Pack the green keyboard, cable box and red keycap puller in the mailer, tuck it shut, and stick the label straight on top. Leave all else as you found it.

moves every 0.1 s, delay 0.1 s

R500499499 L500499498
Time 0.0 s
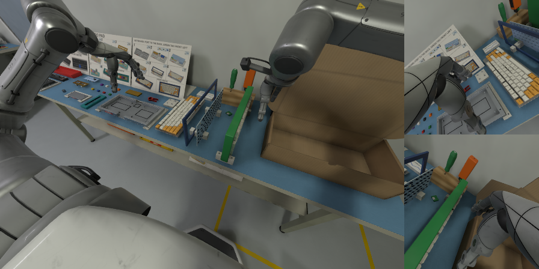C548 R553567348500600500544500590104t509490633i525612635m507613635r489613631e620517284 L431559374500600500456500410104t509510633i525388635m507387635r489387631e367561305

B496497495
B486489484
L502497497 B473480471
B463473460
B460471456
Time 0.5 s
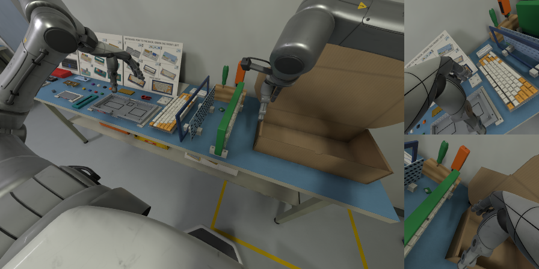C548 R553567347500600499544500590104t509490633i525612635m507613635r489613631e619517287 L432559373500600499456500410104t509510633i525388635m507387635r489387631e366561303

B463473460
B472479469
B485489483
hold
R499501502
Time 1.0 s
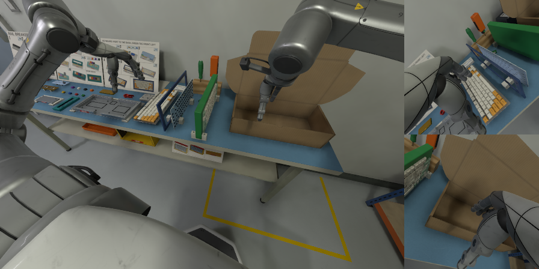C548 R553567349500600500544500590104t509490633i525612635m507613635r489613631e619518287 L431559375500600500456500410104t509510633i525388635m507387635r489387631e366561306

hold
hold
hold
hold
hold
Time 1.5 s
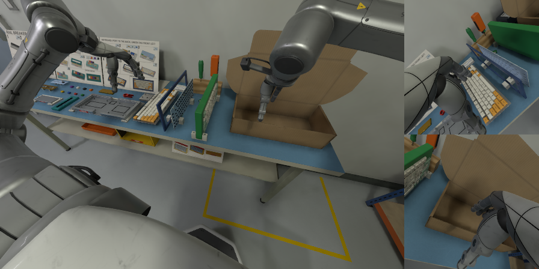C548 R553567348500600500544500590104t509490633i525612635m507613635r489613631e620517285 L431559374500600500456500410104t509510633i525388635m507387635r489387631e367561305

hold
hold
hold
hold
R499500498500500502500
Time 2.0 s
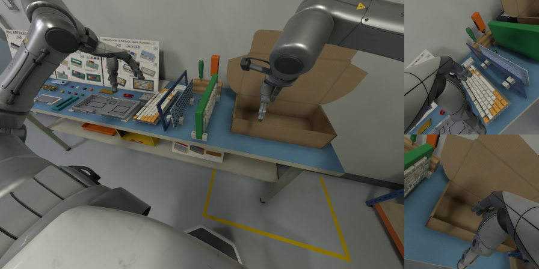C548 R553567348500600500544500590104t509490633i525612635m507613635r489613631e620517284 L431559374500600500456500410104t509510633i525388635m507387635r489387631e367561305

R497501497499500505500
R494502495497501510500e504505498
R490502493496502515500e507507496
R486500491495503519500e510509494
R483498490494504524500e513512492
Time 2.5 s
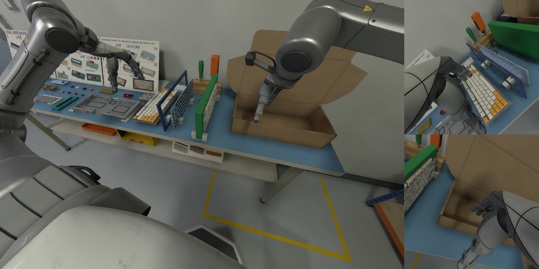C548 R549568346483598495544512589104t509490633i525612635m507613635r489613631e622519283 L431559374500600500456500410104t509510633i525388635m507387635r489387631e367561305

R481493490493506530500e516515489
R480485491492508535500e517516487
R481476493491510539500e519520485
R484465497490513544500e521523482
R492454502488516548500e522524479
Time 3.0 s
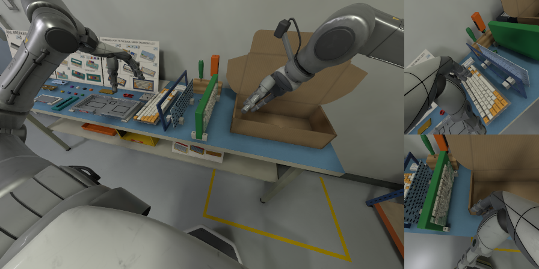C548 R536560341430570488537550578104t509490633i525612635m506613635r489613631e630526277 L431559374500600500456500410104t509510633i525388635m507387635r489387631e367561305

R504442510487520551500e522523476
R520433519486524554500e522525474
R540428526485526557500e521526472
R564428533484529559500e521524468
R590435538482532561500e519525466 Le500501501
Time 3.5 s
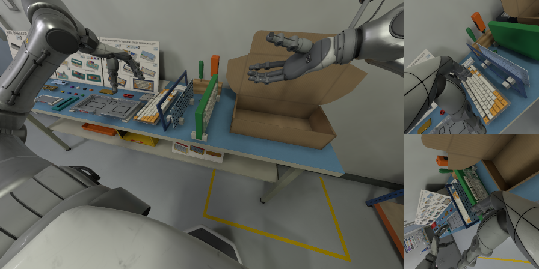C548 R544524352403484519495586551104t509490633i525612635m506613635r489613631e641537265 L431559374500600500456500410104t509510633i525388635m507387635r489387631e367562304

R614446539481533562500e518524466
R631459535481534562500e516520467
R634467526481533563500e512511471
R622468519481529565500e508498480
R596463512482523566500e502483493 Le500499501
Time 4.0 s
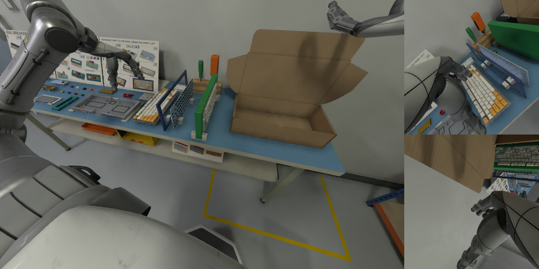C548 R609496374488434574433560543104t509490633i525612635m506613635r489613631e650544247 L431559374500600500456500410104t509510633i525388635m507387635r489387631e366562305

R570463507483519567500e498474501
R549466501485515567500e495466505
R535475496485513565500
R524486491485512562500
R514495486485512558500e492465502
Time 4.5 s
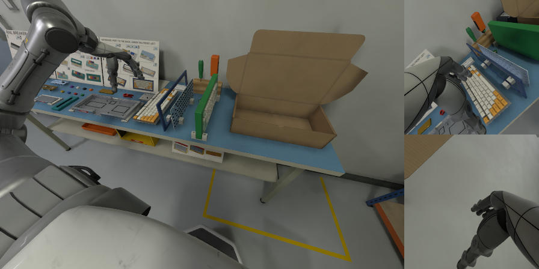C548 R643483377560497580422480559104t509490633i525612635m506613635r489613631e649529245 L431559374500600500456500410104t509510633i525388635m507387635r489387631e367562305

R508506482485513554500e493469498
R508515478484514550500e495476494
R510526474483515545500e497482492
R512533471483516540500e499488490
R512536469483516536500e500492490
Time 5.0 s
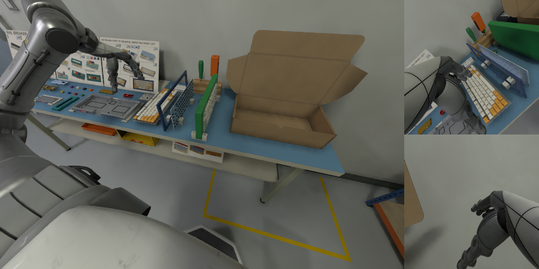C548 R648495366545571554477451584104t509490633i525612635m506613635r489613631e647515243 L431559374500600500456500410104t509510633i525388635m507387635r489387631e367562305

R510535470483514531500
R508530471484512526500
R505525474487510521500
R502519479489509516500
R501513484492507511500
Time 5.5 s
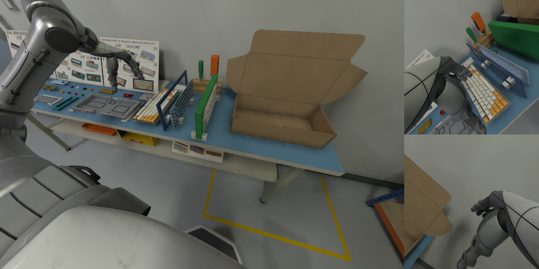C548 R651513350512596524517474595104t509490633i525612635m506613635r489613631e648513237 L431559374500600500456500410104t509510633i525388635m507387635r489387631e367562305

R500507490495504507500
R500503494
hold
hold
hold
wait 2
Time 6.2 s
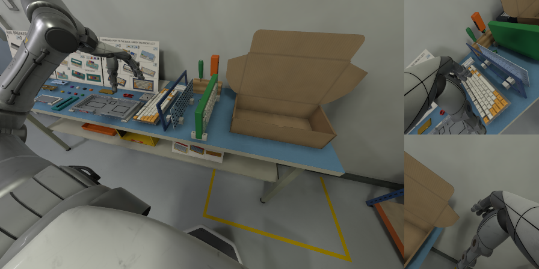C548 R651516347504598517524482595104t509490633i525612635m506613635r489613631e648513236 L431559374500600500456500410104t509510633i525388635m507387635r489387631e367562305

R500498498
R500498497
hold
hold
L502499499500501500500
L511500501500506500500t501496501i500504501m500504500r500504500
